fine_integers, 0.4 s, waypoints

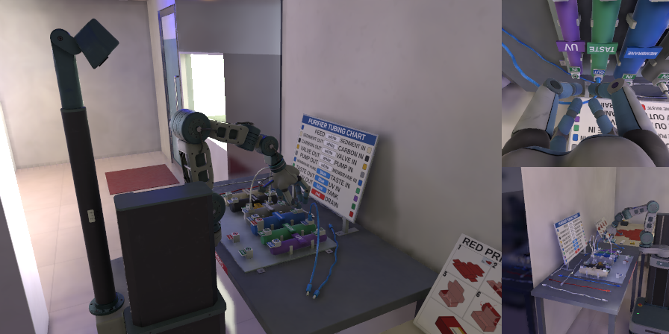R 104 -530 175, -9 -48 -87, 72 -64 28, 23, tips 0 -20 158, 20 0 158, 0 21 158, -21 0 158. Base. Camera -966 128 728, 87 -38 -32, -40 -91 -2
10366,-53018,17469,24840,10216,-3780,2254,0,-2043,15752,2026,0,15761,0,2112,15765,-2083,0,15770,0,0,0

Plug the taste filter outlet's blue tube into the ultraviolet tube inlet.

1470,-49579,16278,22235,17057,-4397,2241,0,-1973,15731,2032,0,15782,0,2115,15792,-2091,0,15776,-11,0,0
